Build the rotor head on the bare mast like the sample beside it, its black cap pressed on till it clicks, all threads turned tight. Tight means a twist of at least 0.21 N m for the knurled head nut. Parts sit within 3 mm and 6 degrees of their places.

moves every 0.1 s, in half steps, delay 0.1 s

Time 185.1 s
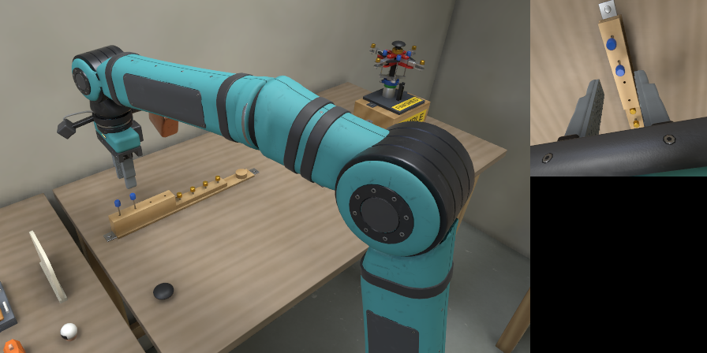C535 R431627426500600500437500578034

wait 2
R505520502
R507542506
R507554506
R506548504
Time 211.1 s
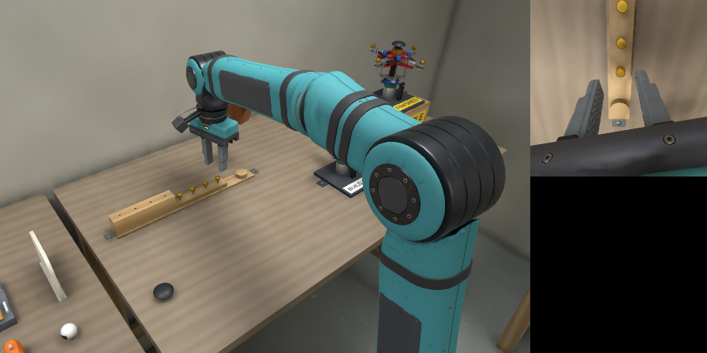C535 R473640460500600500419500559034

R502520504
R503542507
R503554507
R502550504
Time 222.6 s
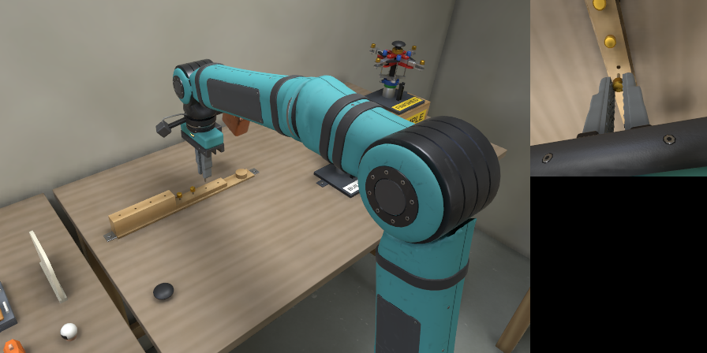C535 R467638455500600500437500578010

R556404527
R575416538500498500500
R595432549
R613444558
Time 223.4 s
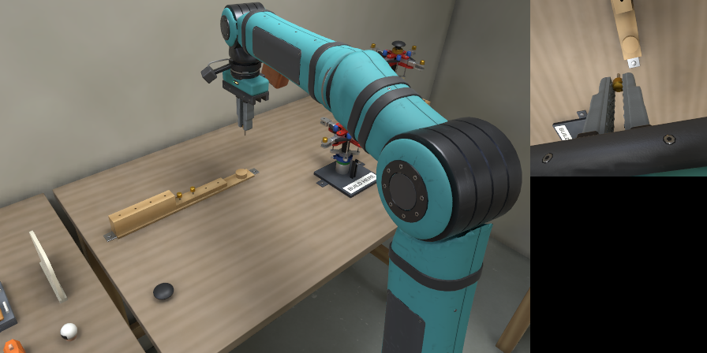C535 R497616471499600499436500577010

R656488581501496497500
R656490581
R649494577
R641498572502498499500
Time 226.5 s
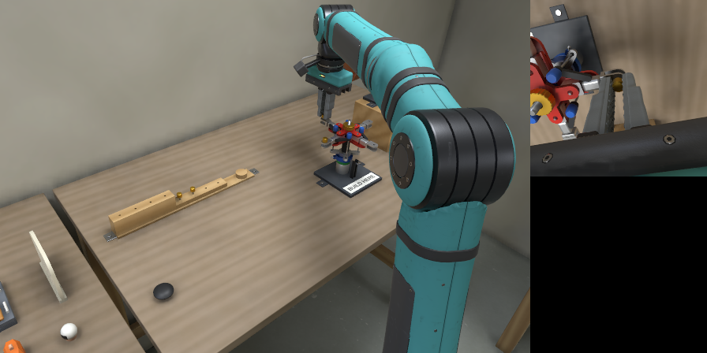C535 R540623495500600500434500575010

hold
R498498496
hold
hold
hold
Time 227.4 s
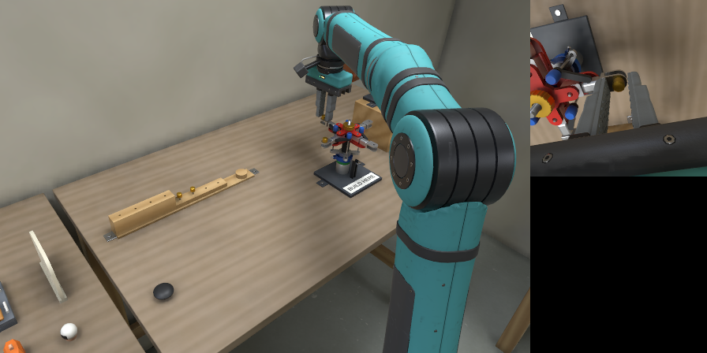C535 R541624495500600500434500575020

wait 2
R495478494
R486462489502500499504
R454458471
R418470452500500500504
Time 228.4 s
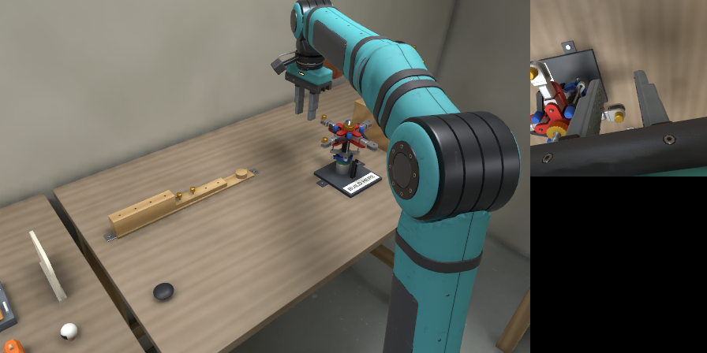C535 R522620484500600500434500575033

R354526413498502501500
R353528413498504501500
R353528413
R353528413501504502500
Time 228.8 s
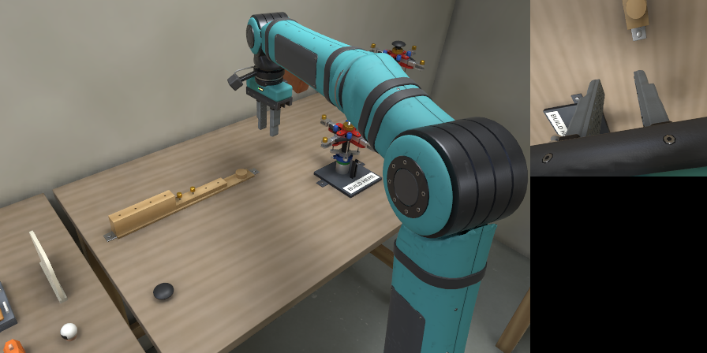C535 R498624471501600500435501576033

R353528413
R353530415
R361538418499502503500
R376548425
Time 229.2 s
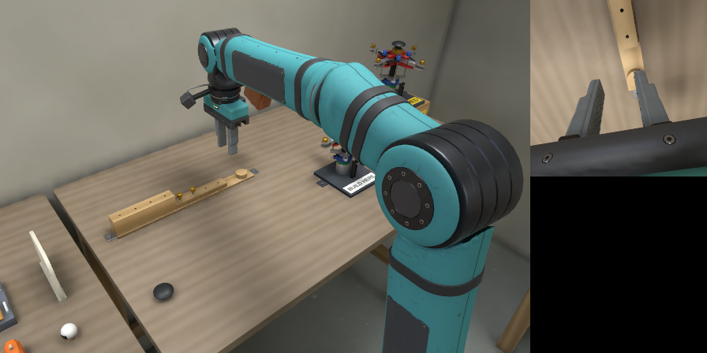C535 R474629457501600501436500577033

R406554444
R439552464
R470538483
hold
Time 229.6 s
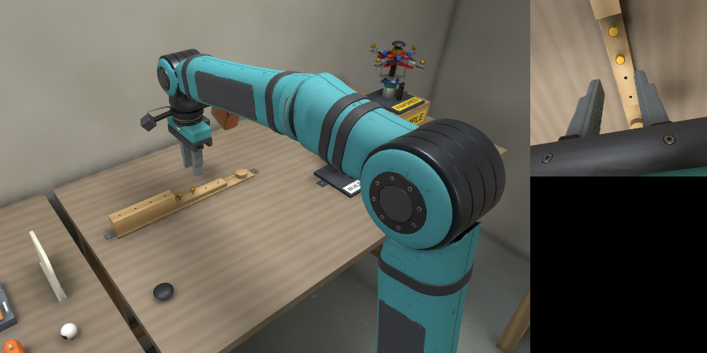C535 R460638449500600500437500578033

R498506496
hold
hold
hold
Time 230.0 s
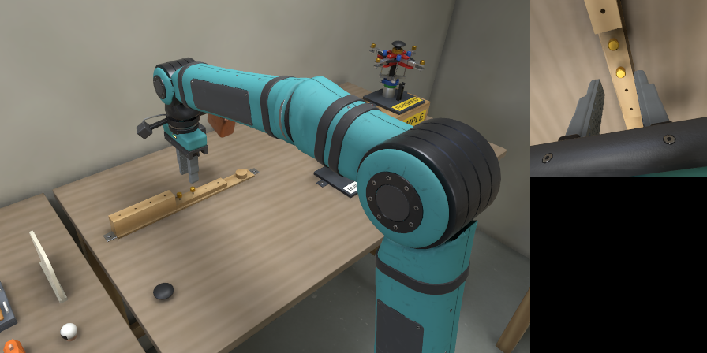C535 R459640448500600500437500578033

hold
hold
R503498501
hold
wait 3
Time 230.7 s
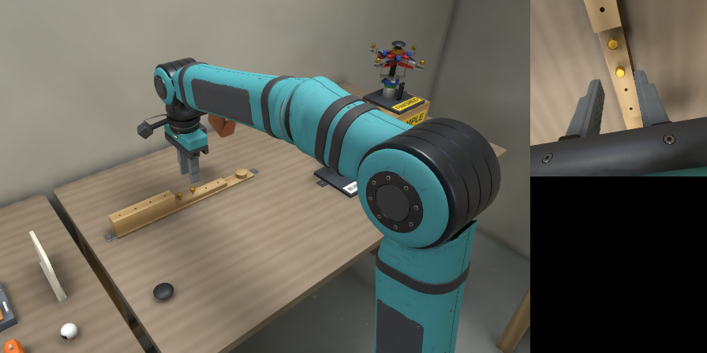C535 R459640448500600500437500578033

R503520501
R506542504
R507554506
R504550505
R503534501
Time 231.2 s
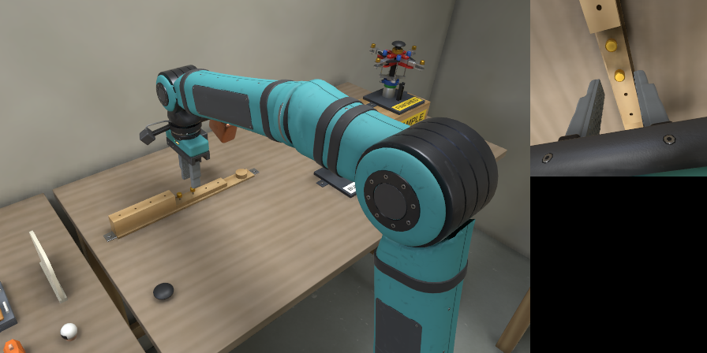C535 R460646449500600500437500578033

R501522497
R501510497
hold
hold
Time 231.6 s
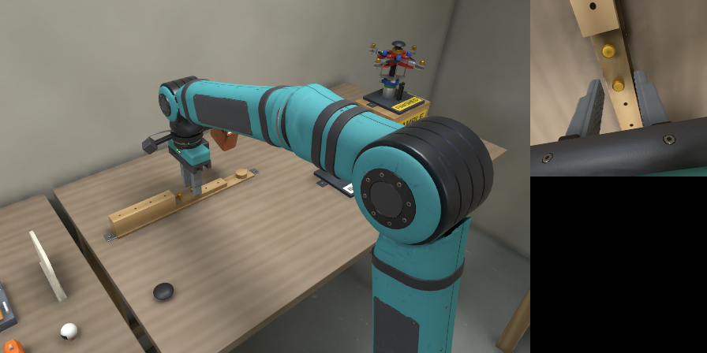C535 R460650449500600500437500578033

R502498499500500500467
hold
hold
hold
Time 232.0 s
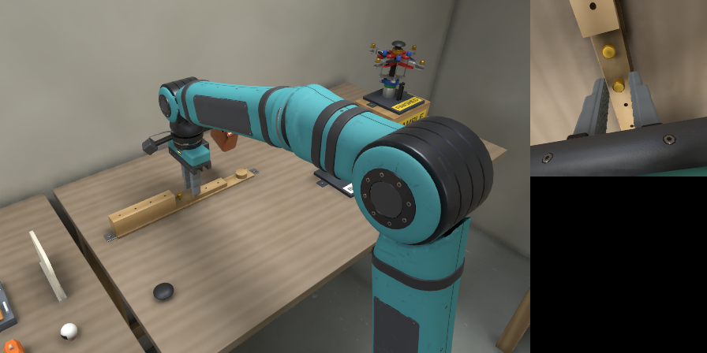C535 R460650449500600500437500578011

hold
hold
R501478497
R501454497
R502422499
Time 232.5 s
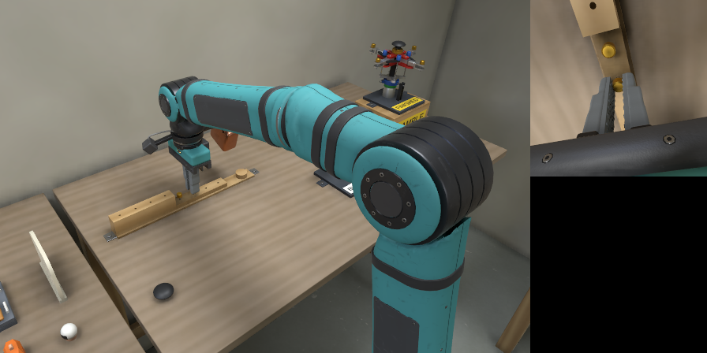C535 R460648449500600500437500578010

R506400499
R521392502
R537394503
R558406506
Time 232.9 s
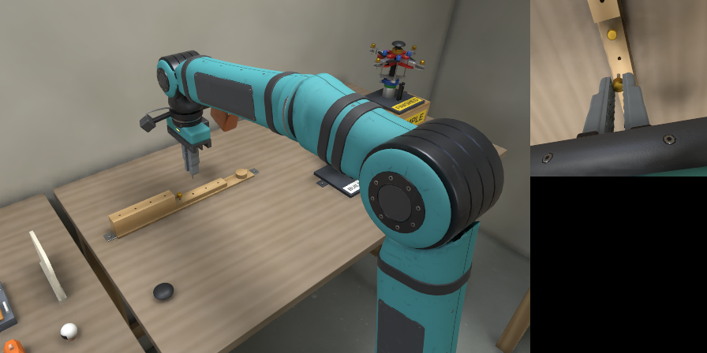C535 R462632449500600500437500577010

R578418508
R602432512
R621442515500498500500
R642456517
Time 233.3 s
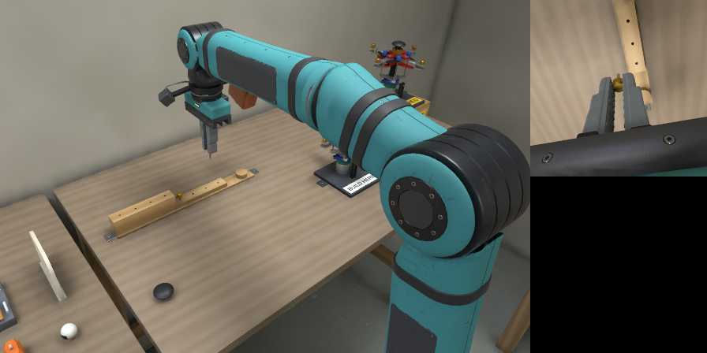C535 R476620451499600500437500577010

R656468519
R665478519501498497500
R669484519501498497500
R670488521
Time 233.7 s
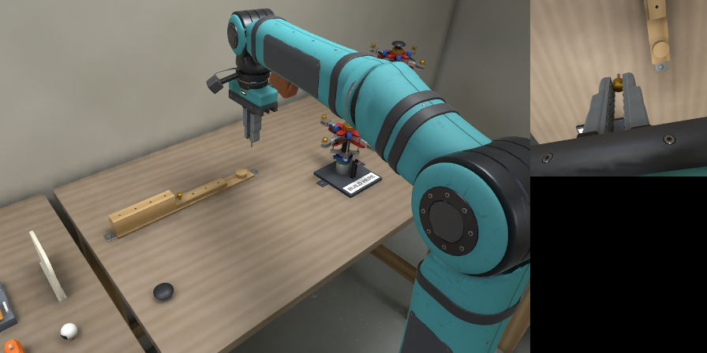C535 R502616455499600500436500577010

R672488520502498499500
R672490520
R672490520499498498500
R672492520499498498500
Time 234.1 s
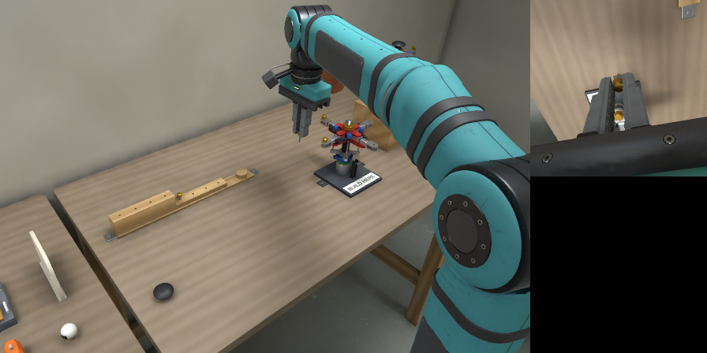C535 R529614458499600500435499576010

R670494521
R665498519501498497500
R653502518
R623510514501498497500
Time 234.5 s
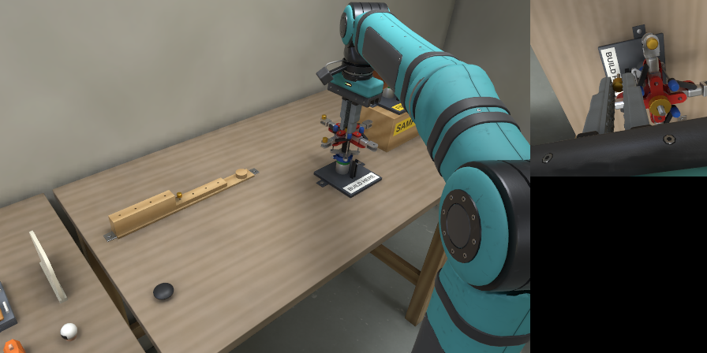C535 R555614462499600499434500575010

R590516509
R551516505
hold
hold
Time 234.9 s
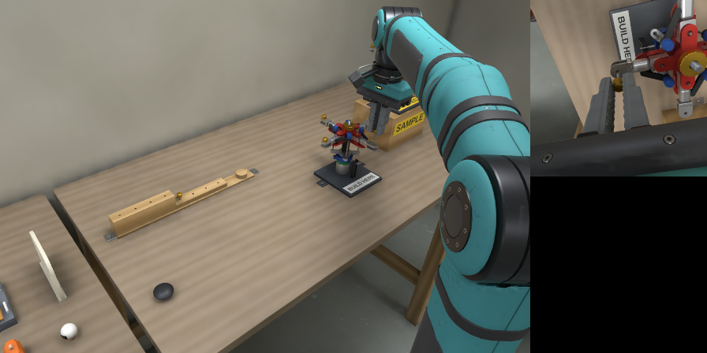C535 R567616463499600499434500575010

R501498497
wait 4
R498498496
hold
hold
R498500496
R498502496502500499500
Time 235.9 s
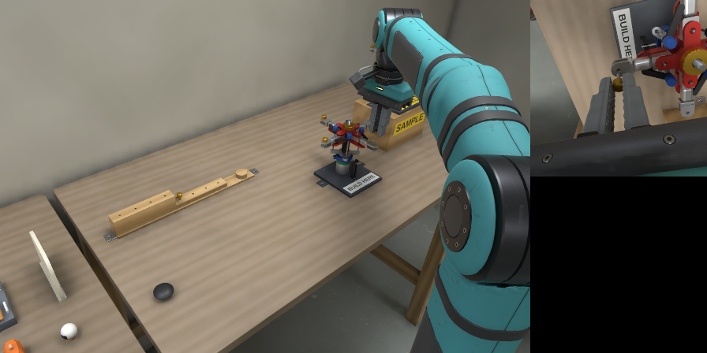C535 R567617463500600499434500575010

hold
R498500496
hold
hold
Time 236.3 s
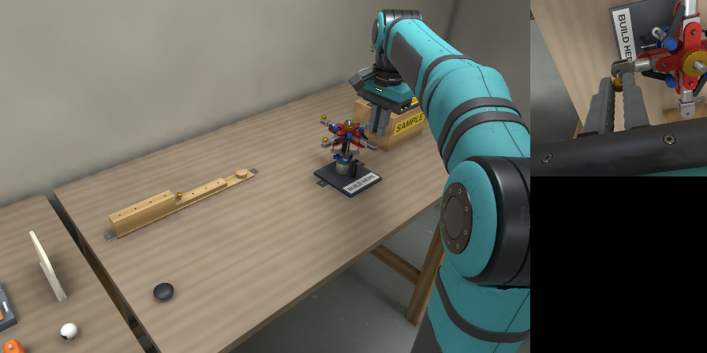C535 R567617463500600500434500575010

R500508496
R500518496
R500526496
R499526498
R499524498
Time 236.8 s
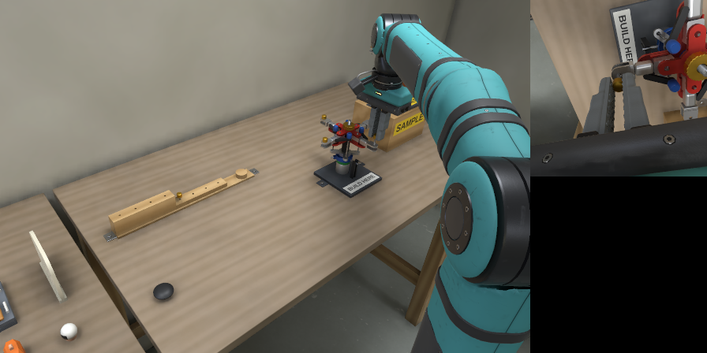C535 R567620463500600500434500575010

R499520498
hold
hold
hold
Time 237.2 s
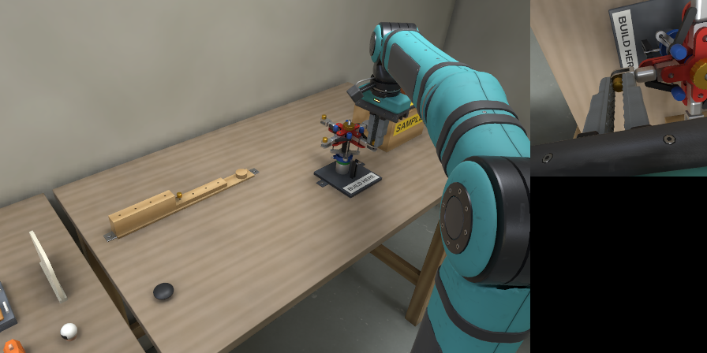C535 R567624463500600500434500575010

hold
R501498497500500500510
hold
hold
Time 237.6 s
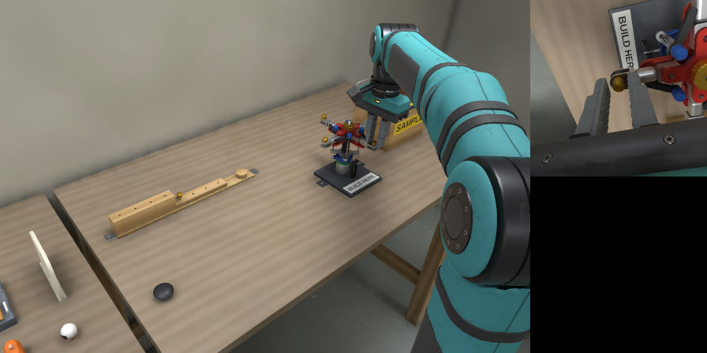C535 R567624463500600500434500575020

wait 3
R497478497
R489462496500500500503
R465450492
R438454484500500500504
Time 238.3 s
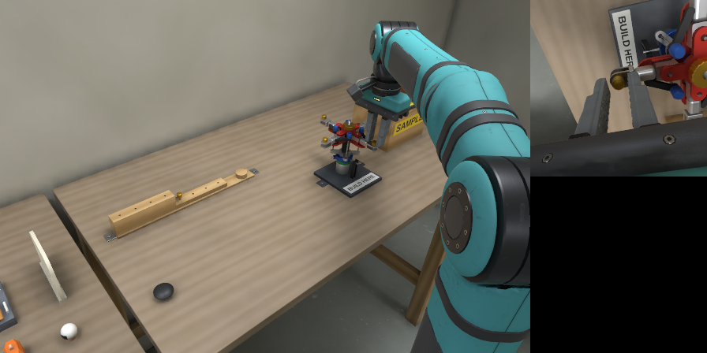C535 R566621463500600500434500575023

R400466478
R369476474500500500503
R350490470500502500500
R341500469500502500504
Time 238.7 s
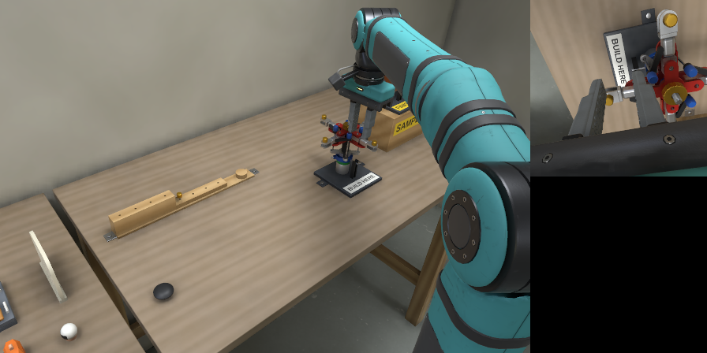C535 R550615460501600500434500575029

R338508468
R337510467501502502500
R337512467
R337514467
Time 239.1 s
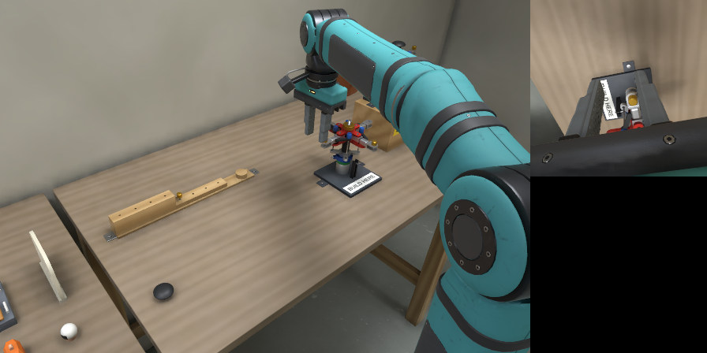C535 R525617456501600500435501576033

R338514468499502503500
R336516469
R336516469
R338516468501502502500
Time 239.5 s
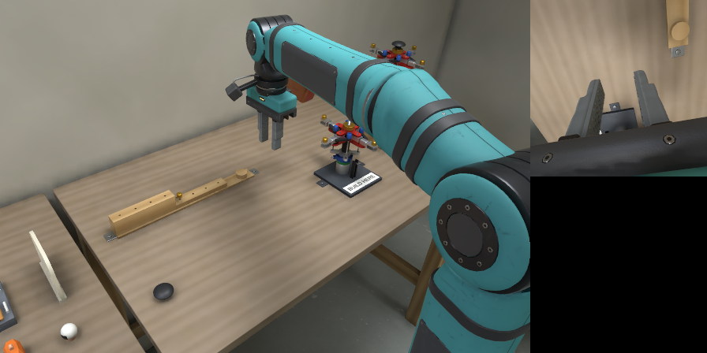C535 R499619451501600500435500576033

R338522468
R343528469501504502500
R351538472
R365548474
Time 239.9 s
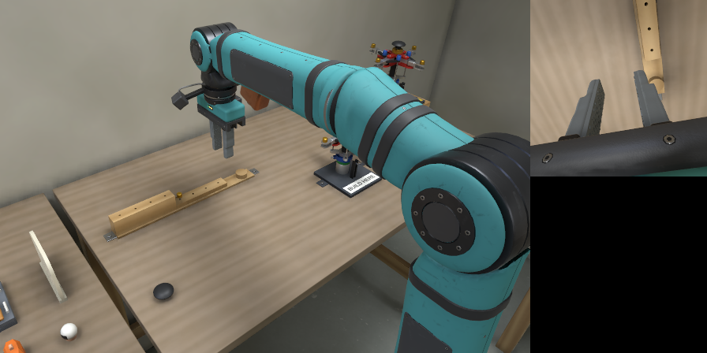C535 R473623446501600501436500577033

R387558479
R413566483
R444568488
R468560493
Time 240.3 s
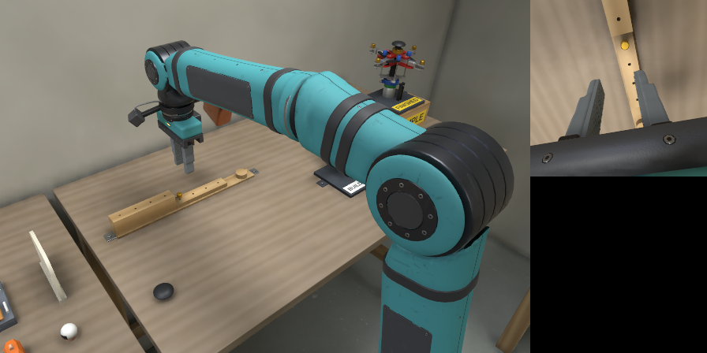C535 R455633443501600500437500577033

R487542495
R495522498
hold
hold
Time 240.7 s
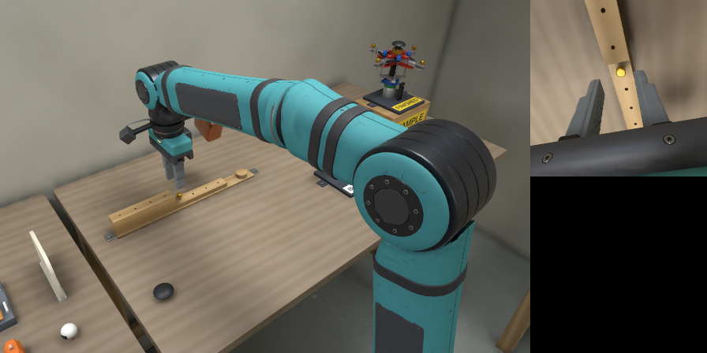C535 R452639442500600500437500578033

hold
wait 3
R504498500
hold
hold
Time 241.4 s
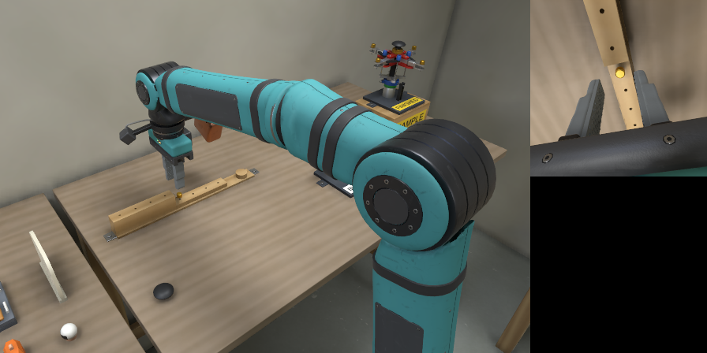C535 R452640443500600500437500578033

hold
hold
R503520501
R506542504
R507554506
